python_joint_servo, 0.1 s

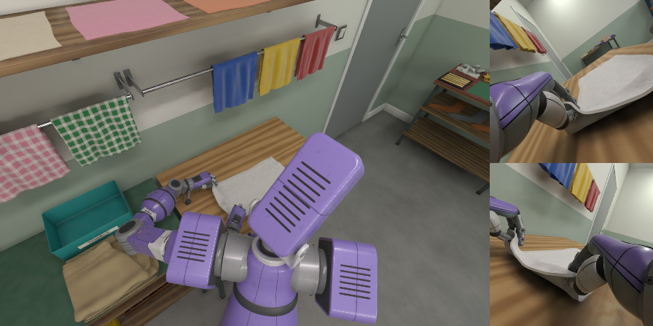R joints 51 -5 -89 95 -46 -100 104, 396 161 44, 58 16 -80, 79 -33 51, 0, tips 15 42 122, 20 56 125, 4 58 125, -13 50 122. L joints 40 62 -32 86 136 -31 -83, 528 296 45, 37 -35 -86, -63 58 -51, 0, tips 17 -49 121, 25 -58 126, 4 -54 124, -13 -50 122. Torso joints 437. Base. Camera -166 43 1052, 65 9 -75, 15 -99 2
right.servo_j([0.894, -0.079, -1.545, 1.653, -0.796, -1.737, 1.809])
right.gripper.move(0.000)
right.move_thumb(0.015, 0.042, 0.122)
right.move_index(0.020, 0.056, 0.125)
right.move_middle(0.004, 0.058, 0.125)
right.move_ring(-0.013, 0.050, 0.122)
left.servo_j([0.692, 1.081, -0.553, 1.495, 2.367, -0.540, -1.453])
left.gripper.move(0.000)
left.move_thumb(0.017, -0.049, 0.121)
left.move_index(0.025, -0.058, 0.126)
left.move_middle(0.004, -0.054, 0.124)
left.move_ring(-0.013, -0.050, 0.122)
torso.move(0.437)
base.move(0.000, 0.000, 0.000)

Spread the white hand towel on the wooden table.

right.servo_j([0.874, -0.092, -1.554, 1.611, -0.806, -1.719, 1.838])
right.move_thumb(0.020, 0.073, 0.105)
right.move_index(0.020, 0.033, 0.114)
right.move_middle(0.005, 0.046, 0.120)
left.servo_j([0.664, 1.063, -0.531, 1.466, 2.373, -0.559, -1.491])
left.move_thumb(0.020, -0.075, 0.105)
left.move_index(0.020, -0.035, 0.115)
left.move_middle(0.005, -0.045, 0.119)
